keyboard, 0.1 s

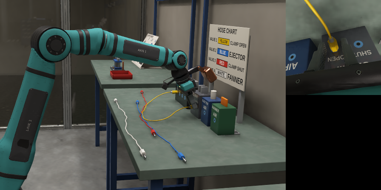R 237 405 1563, 41 91 9, -20 0 98, 32. Camera 463, 1 23 97, 100 -3 0

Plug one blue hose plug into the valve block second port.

> a1 r2
